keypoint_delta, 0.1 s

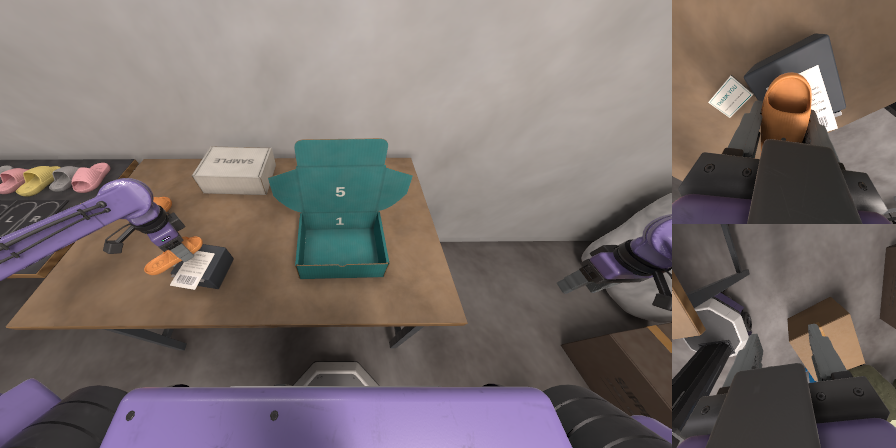R 589 522 209, 0 100 -1, 100 0 3, 58. L -432 545 324, -1 100 0, 71 1 -71, 50. Base. Head 0 53. Camera 673, 0 80 61, 100 0 0

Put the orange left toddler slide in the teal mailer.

R500500500501500500501501500 L574499513501499511502500490 B500500500
